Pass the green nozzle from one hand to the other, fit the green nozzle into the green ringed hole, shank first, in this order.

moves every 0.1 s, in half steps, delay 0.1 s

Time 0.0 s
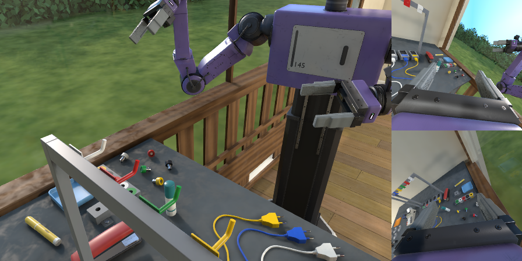C531 R460547458454550426437540566094e495602514 L561571394400507500498473596094e695539392

hold
R501502498
R501508494499496502500
R501518485498490504500e520520476
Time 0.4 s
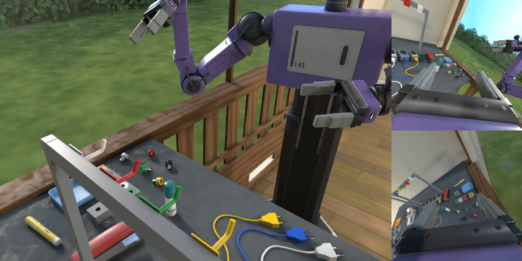C531 R460548458454550426437540566094e495602514 L561571394400507500498473596094e695539392

R502530471499482506500e535534457
R505544457498476508500e549544438
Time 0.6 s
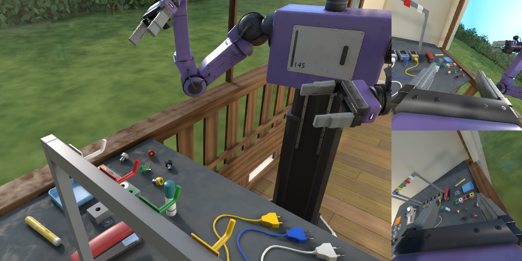C531 R460549457456549425434540564094e496603513 L561571394400507500498473596094e695539392

R510554444497470510500e569550424
R520562434495466513500e587552411
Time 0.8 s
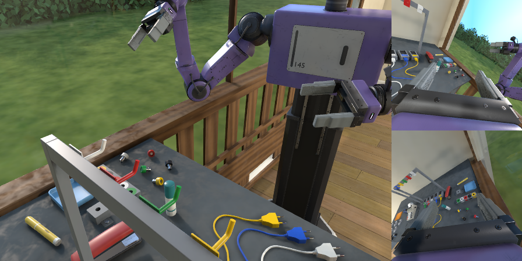C531 R460553454460548421429539559094e499607509 L561571394400507500498473596094e695539392

R528566424493464517500e600548404
R537566420492464519500e610540402
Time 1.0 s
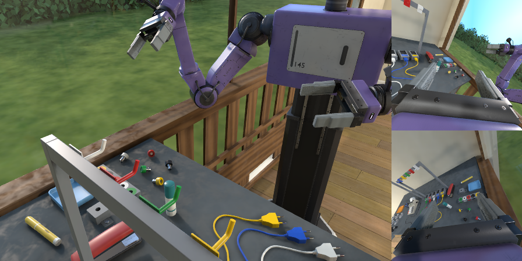C531 R461558448467545417422537551094e505611502 L561571394400507500498473596094e695539392

R545560417492464519500e611528408
R547550421492468519500e609516416
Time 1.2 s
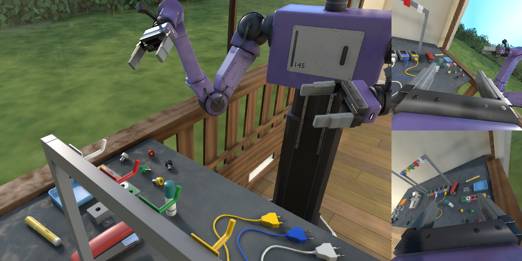C531 R464563442473541413416533542094e514615494 L561571394400507500498473596094e695539392

R547540430491472516500e600506429
R542532443492478514500e583500443
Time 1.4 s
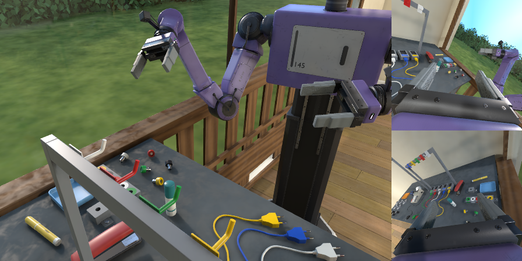C531 R468567435479538410410530533094e523617486 L561571394400507500498473596094e695539392

R534522459493484510500e562498461
R521512475e537498477
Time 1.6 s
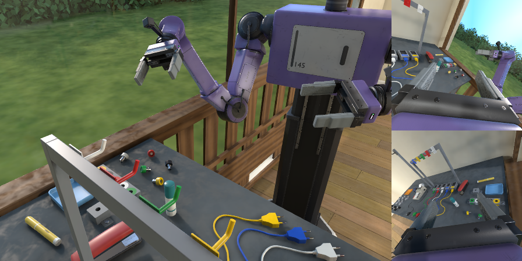C531 R471570430484535408407527527094e530617481 L561571394400507500498473596094e695539392

R511506488e517498489
R503502495500498500500e505498496
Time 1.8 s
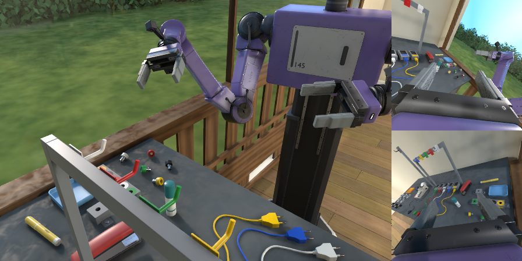C531 R473571428485534407406526524094e535617478 L561571394400507500498473596094e695539392

hold
R500500500
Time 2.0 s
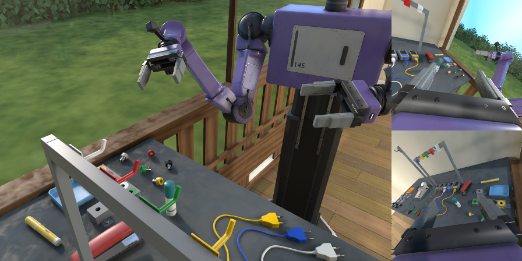C531 R473571428486534407406526524094e535617478 L561571394400507500498473596094e695539392

hold
R499502502500500500488
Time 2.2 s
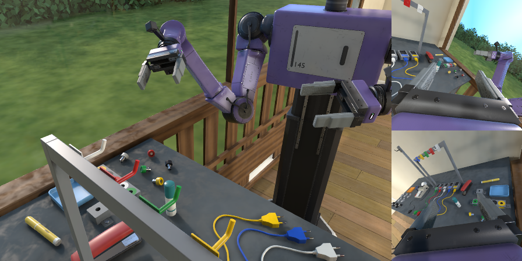C531 R473571428486534407406526523094e535616478 L561571394400507500498473596094e695539392

R496512498503496504500
R492528493506490506488
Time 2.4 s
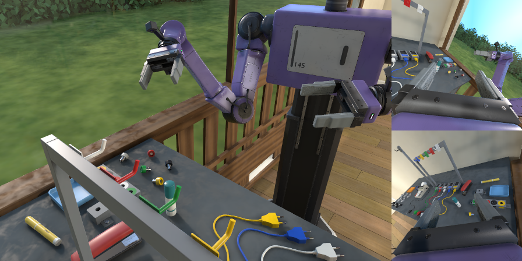C531 R473571428486534407406526523082e535616478 L561571394400507500498473596094e695539392

R485552485511482508500
R479574480514474512488
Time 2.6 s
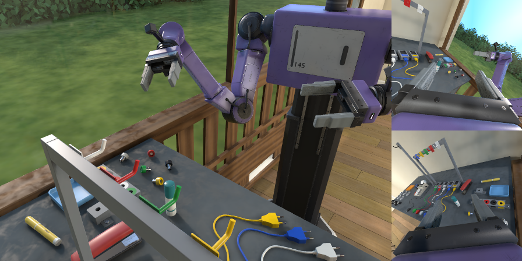C531 R473573427488535407405524521070e535617479 L561571394400507500498473596094e695539392

R477590476517468514500
R475598475520464518488
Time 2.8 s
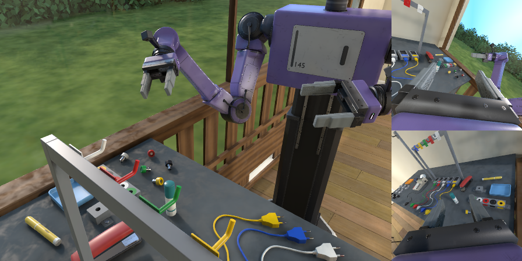C531 R471579426494539408403519515058e533618481 L561571394400507500498473596094e695539392

R474602477521462516500
R474604477520462518500
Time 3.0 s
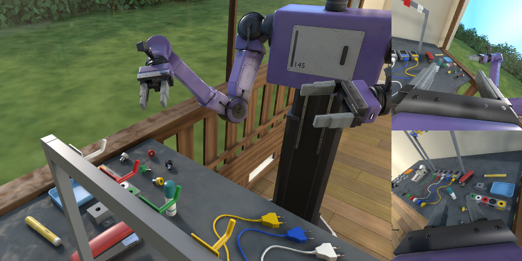C531 R469587423501544410401514506046e531618484 L561571394400507500498473596094e695539392

R474606477520462518500
R475606479522464519500e459494525
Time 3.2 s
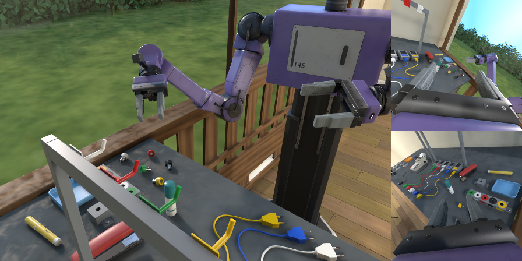C531 R467596421509549414401510496046e527619487 L561571394400507500498473596094e695539392

R476604480520464518500e466490509
R477600483521466516500e474486493
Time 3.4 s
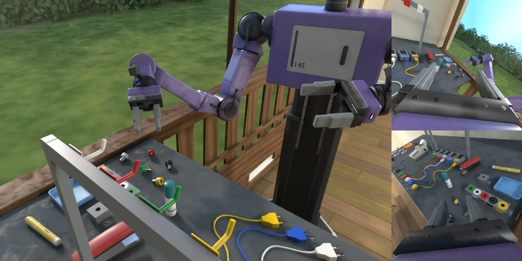C531 R465605420515555418401505486046e524618490 L561571394400507500498473596094e695539392

R483590486516472513500e483486486
R486578488513480509500e492490486
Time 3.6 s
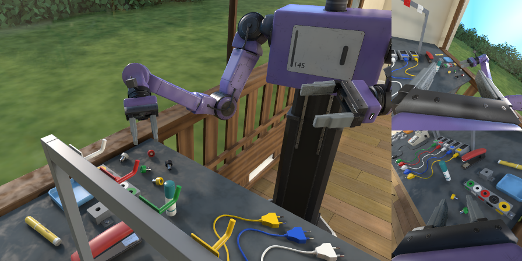C531 R463613418520560423403502476046e522617490 L561571394400507500498473596094e695539392

R490564493508488507500e502496488
R494548494e509498487
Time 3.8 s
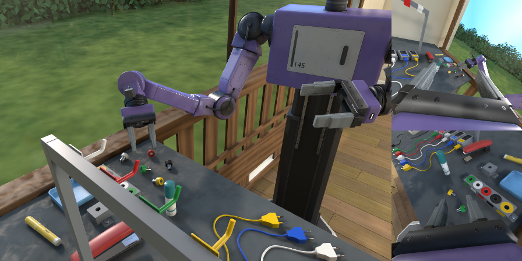C531 R462619417523563426404501471046e520616489 L561571394400507500498473596094e695539392

R496530498
hold
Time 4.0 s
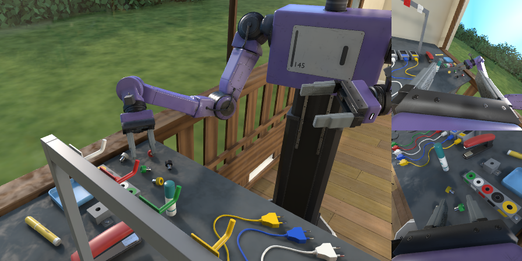C531 R461623417524564427405500469046e521616488 L561571394400507500498473596094e695539392

hold
R500502500
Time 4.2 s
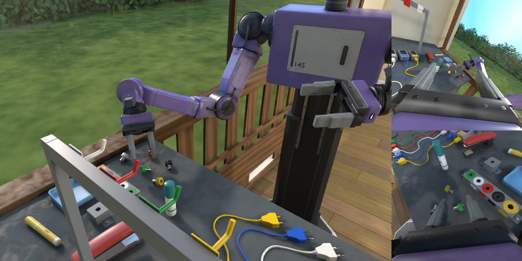C531 R461624417524564427405500469046e521616487 L561571394400507500498473596094e695539392

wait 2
R501510498
R502522496500502500500e514502487
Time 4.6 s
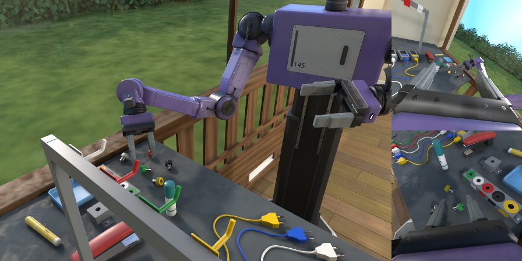C531 R461624417523564427405500469046e522616487 L561571394400507500498473596094e695539392

R501536494e524500477
R502540492e528498470
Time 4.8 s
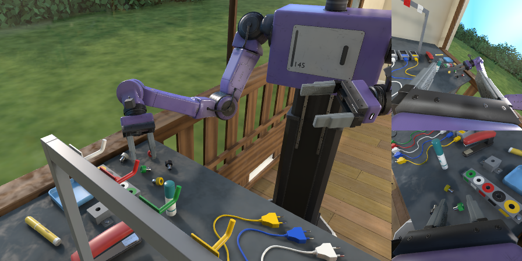C531 R461626417523564427405500469046e522616487 L561571394400507500498473596094e695539392

R502538492e524496472
R504530493e520496476
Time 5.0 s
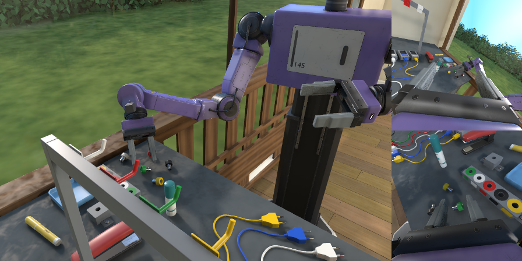C531 R461629416523564427405500470046e524616484 L561571394400507500498473596094e695539392

R503520495e515494481
R502514496e511494483
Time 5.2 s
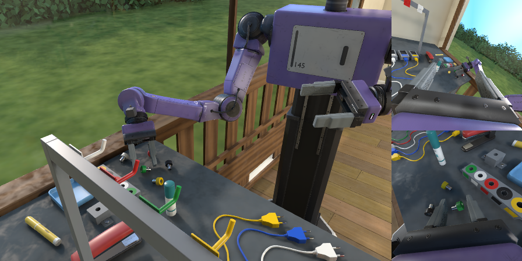C531 R461632415523564427405500470046e526616482 L561571394400507500498473596094e695539392

Re509494484
R501506498
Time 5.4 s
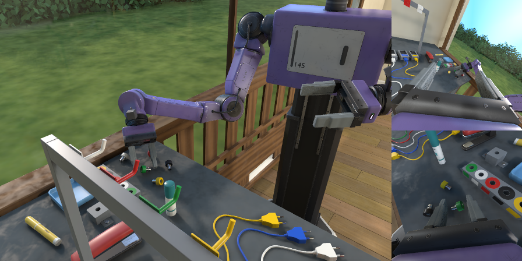C531 R461633415523564427405500470046e527615481 L561571394400507500498473596094e695539392

hold
hold
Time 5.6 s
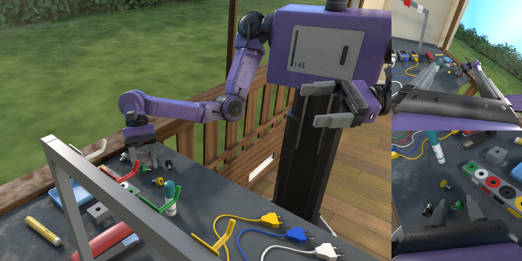C531 R461634415523564427405500470046e528615479 L561571394400507500498473596094e695539392

hold
R500500500500500500476
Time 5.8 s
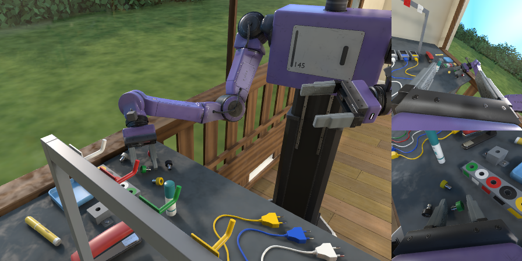C531 R462634415523564427405500470046e528615479 L561571394400507500498473596094e695539392

hold
hold
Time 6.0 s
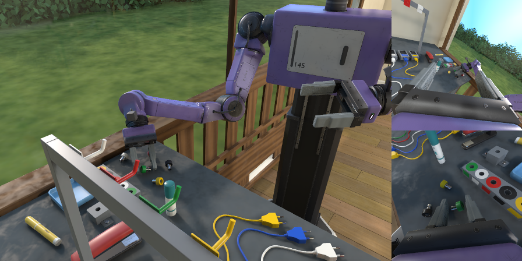C531 R462634415523564427405500470031e528615479 L561571394400507500498473596094e695539392

hold
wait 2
R508498493500500500490e513494484 L494504503499504497487
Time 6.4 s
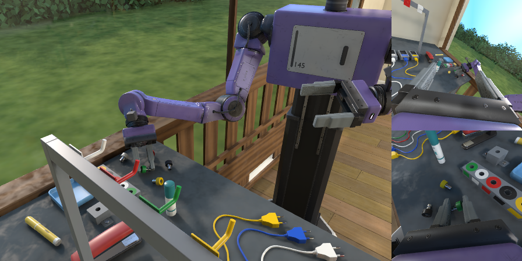C531 R462634415523564427405500470030e528615479 L561571394400507500498473596094e695539392

R520498484e526492473 L486510508497508494474
R535498473500502500500e542492468 L474520513495516488500
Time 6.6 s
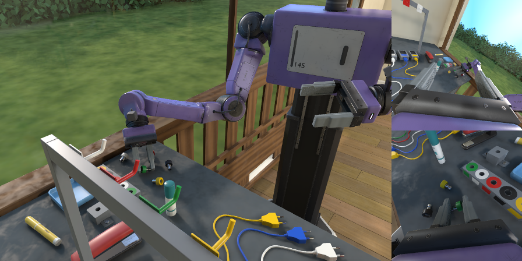C531 R462634414523564427405500470030e528615479 L560571394400508501499473596076e695539392

R546500470500504500500 L464526519492522485488
R553500474500506500500 L455534524491526479500
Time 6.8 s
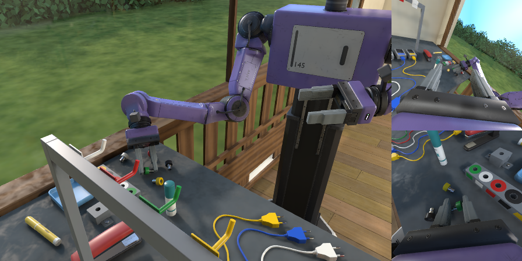C531 R465634412522564427404500471030e531614476 L558573395401511505502475597056e693539391

R552500480500506500500 L453536524489526478500
R538500489e537510504 L463528518492518482500
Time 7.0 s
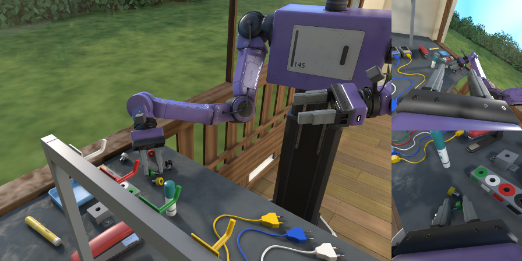C531 R469633410521564426404500472030e535614474 L555575397402517512508477597056e689539389

Re512516520
R513500500e500520530 L487510507498506492487
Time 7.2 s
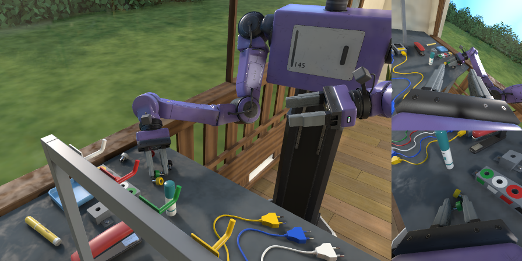C531 R472633409520564426404500474030e540614474 L551578399404522517512479597056e683536387

R527500510e513522530 L474520513495510488500
R544500515500498500500 L455534521492516482487
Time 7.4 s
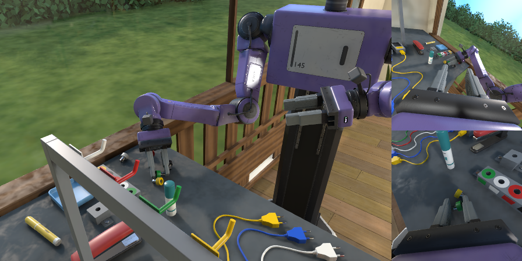C531 R473634409520565426404499474030e540616476 L550578399405524518513479597043e681534387

R551500512500494500500 L437546527489518478500
R547502505501486498500 L432550529489516478500
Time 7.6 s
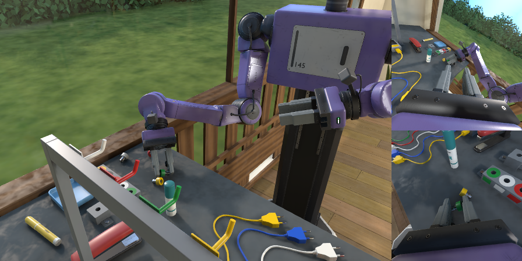C531 R477633410520565426404499474030e542618478 L547581401407529522517481597030e675530386

R540502497501482498500 L437546527490512481500
R532500492501482498500 L449538522494508485500
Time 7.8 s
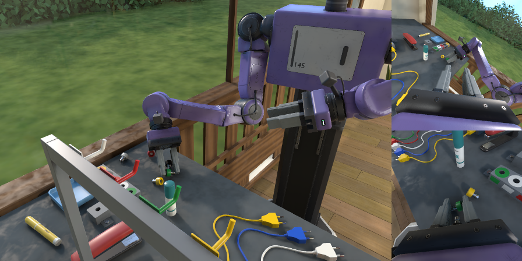C531 R481634410523565427405499470030e544619479 L541585404410535525520483596030e666525386

R525500491498484499500 L462528516496504491500
R518500492498488499514 L474520511498502495500
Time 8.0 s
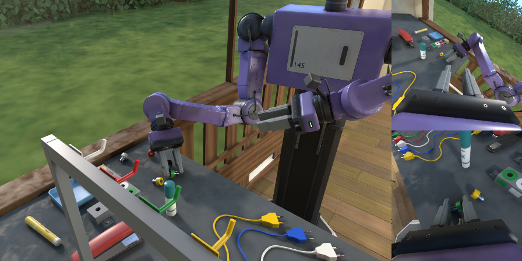C531 R483634410526565429406500465030e544619480 L537589405412539527522484596030e658523386

hold
L492506502
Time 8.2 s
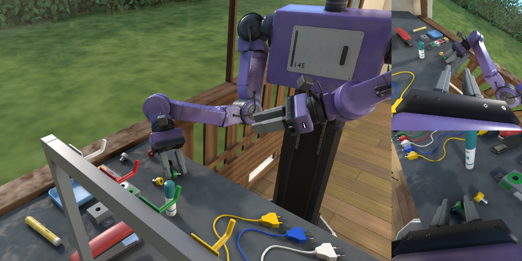C531 R485634409529564429408500462044e543619481 L535590406413541527522484596030e654524386

L497502501
hold
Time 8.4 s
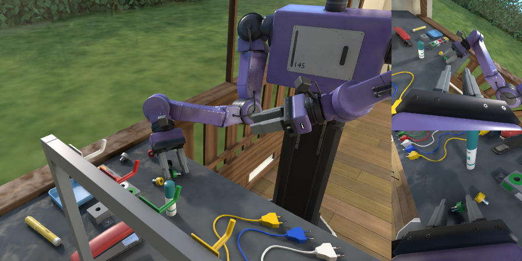C531 R485634409530564429408500461044e543619481 L534591407413541527522484596030e653524386

hold
R497484501 L485510506499500497500
R495468502 L469520511497498496500
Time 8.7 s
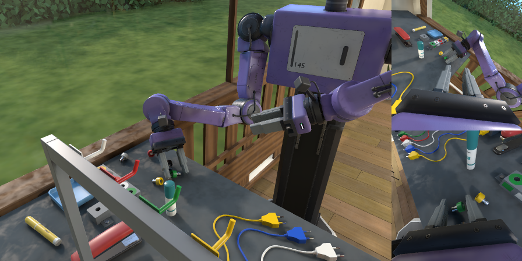C531 R485634409530564429408500461044e543619481 L534591407413541527522484596030e653524386

R484450500 L448534520497496494500
R476442498501502498500e465486485 L436542522495492493500e480648457
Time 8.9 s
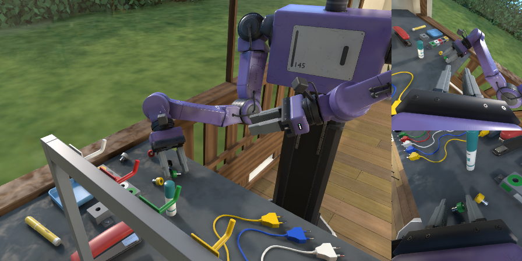C531 R485632409530564429408500461044e542619481 L532592407413542527522484596030e651525386

R469436495503506495493e460480478 L429552523493486492500e473682462
R461436492509514487500e455474473 L420558518492476493500
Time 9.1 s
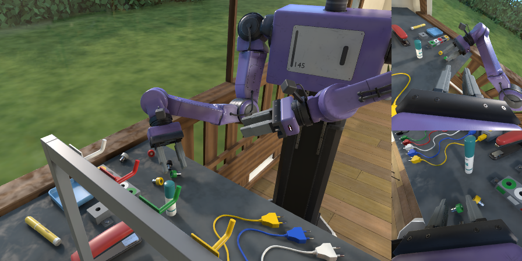C531 R483627409529564429408500462044e539619481 L527595410414544525521485597030e648533383

R457436491513522480500 L412562511491466495500
R452438492516528475500 L409560512489458499500
